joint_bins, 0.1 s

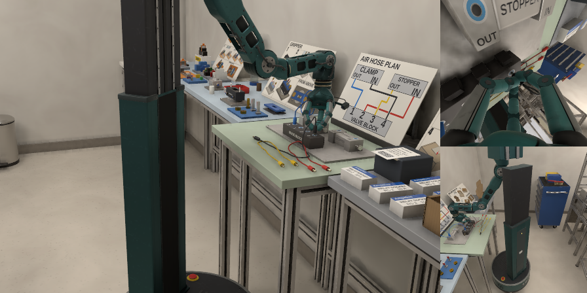R joints -55 28 68 -5 -97 141, 360 265 70, 8 -69 -72, 0 -72 70, 2, tips 0 4 145, 10 6 151, -11 6 151. Torso joints 791. Base. Camera 760 -1366 535, -40 86 -31, 90 43 1

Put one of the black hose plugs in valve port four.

133 121 143 138 130 124 62 128 128 128 128 128 128 128 128 128 128 128 128 128
